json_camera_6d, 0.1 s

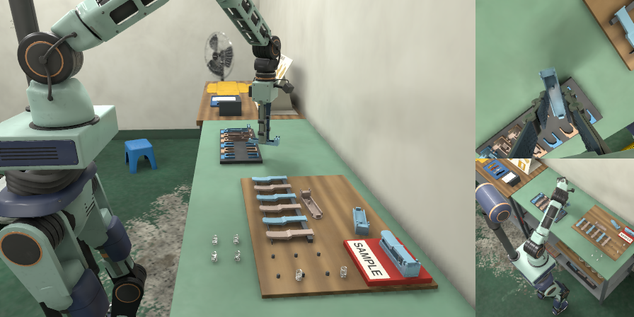R 87 -75 1121, 0 93 38, -36 35 -86, 25. Base. Camera 435, 0 -93 -38
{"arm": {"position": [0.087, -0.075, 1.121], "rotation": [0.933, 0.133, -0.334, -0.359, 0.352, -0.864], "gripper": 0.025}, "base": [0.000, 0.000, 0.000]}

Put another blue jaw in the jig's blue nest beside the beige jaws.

{"arm": {"position": [0.054, -0.090, 1.158], "rotation": [0.988, 0.060, -0.141, -0.154, 0.375, -0.914], "gripper": 0.000}, "base": [0.000, 0.000, 0.000]}
